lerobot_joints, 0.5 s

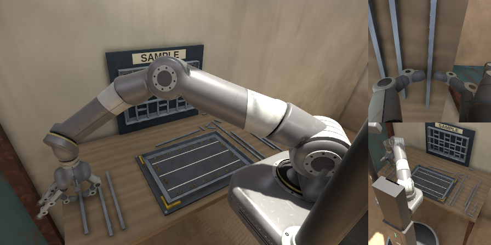R joints -41 68 19 63 -36 59 -46, 497 559 21, 0 5 -100, -4 100 5, 18, tips 0 -22 158, 30 125 157, 0 19 160, -30 124 158. Torso joints 808. Base. Camera -110 457 680, 74 -41 -53, -47 -88 3
{"j1.pos": -41.1, "j2.pos": 67.5, "j3.pos": 19.2, "j4.pos": 63.3, "j5.pos": -36.4, "j6.pos": 58.6, "j7.pos": -46.4, "grip.pos": 12, "thumb_x.pos": 0.0, "thumb_y.pos": -21.7, "thumb_z.pos": 157.8, "index_x.pos": 30.3, "index_y.pos": 124.8, "index_z.pos": 156.7, "middle_x.pos": 0.0, "middle_y.pos": 19.2, "middle_z.pos": 160.0, "ring_x.pos": -30.3, "ring_y.pos": 123.6, "ring_z.pos": 158.1, "t1.pos": 808.0, "forward.pos": 0.0, "left.pos": 0.0, "turn_left.pos": 0.0}

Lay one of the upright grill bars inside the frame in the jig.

{"j1.pos": -41.5, "j2.pos": 69.9, "j3.pos": 18.9, "j4.pos": 61.9, "j5.pos": -36.4, "j6.pos": 57.4, "j7.pos": -46.0, "grip.pos": 12, "thumb_x.pos": 0.0, "thumb_y.pos": -20.8, "thumb_z.pos": 157.1, "index_x.pos": 30.3, "index_y.pos": 124.8, "index_z.pos": 156.7, "middle_x.pos": 0.0, "middle_y.pos": 19.3, "middle_z.pos": 160.1, "ring_x.pos": -30.3, "ring_y.pos": 125.7, "ring_z.pos": 156.6, "t1.pos": 808.0, "forward.pos": -0.1, "left.pos": 0.0, "turn_left.pos": 0.0}
